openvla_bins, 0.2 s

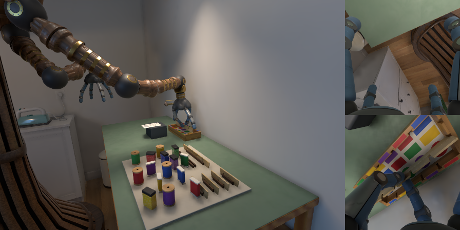R 74 64 1184, 11 97 21, 90 -19 39, 0, tips 0 -7 178, 141 0 160, 0 10 178, -140 0 161. L -541 -121 1284, 5 97 24, 70 13 -70, 195, tips 0 110 179, 110 0 179, 0 -110 179, -110 0 179. Base. Camera 409, -5 -97 -24

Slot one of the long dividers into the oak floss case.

128 135 130 128 128 127 0 128 128 128 128 128 128 128 128 128 128 128 128 128 128 128 128 128 128 255 128 128 128 128 128 128 128 128 128 128 128 128 128 128 128
